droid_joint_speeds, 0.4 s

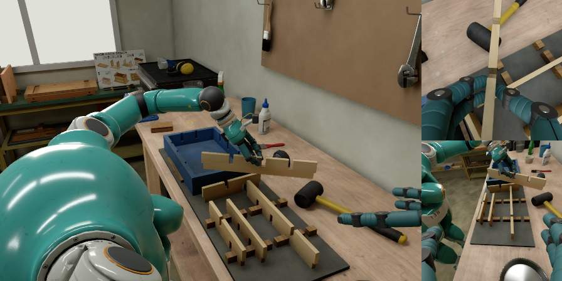R joints 63 60 -8 76 129 -106 41, 461 -241 305, -17 87 -46, 99 13 -11, 126, tips 0 -75 146, 12 74 147, -12 74 147. L joints 64 74 -38 122 -106 74 -59, 496 207 164, 51 -26 -82, -51 -86 -5, 5, tips 0 10 145, 12 -11 146, -12 -11 146. Torso joints 477. Base. Camera 45 -535 637, 34 84 -43, 92 -38 -1

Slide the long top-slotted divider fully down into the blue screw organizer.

[0.00, 0.00, 0.00, 0.00, 0.00, 0.00, 0.00, 0.00, 0.000, 0.000, 0.000, 0.000, 0.000, 0.000, 0.000, 0.000, 0.000, -0.07, 0.17, 0.03, 0.24, -0.26, 0.25, 0.82, 1.00, 0.000, 0.000, 0.000, 0.000, 0.000, 0.000, 0.000, 0.000, 0.000, 0.000, 0.000, 0.000, 0.000]
